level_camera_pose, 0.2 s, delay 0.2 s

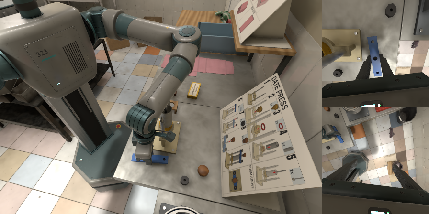R -356 231 37, 0 100 0, -61 0 -80, 128. L -65 614 270, 0 100 0, -9 0 -100, 30. Base. Camera 1473, -2 75 66, 100 3 0
R411558259500600500439500420128 L484654318500600500491500400030 B500500500

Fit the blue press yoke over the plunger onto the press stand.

L487633317500600500523500403020
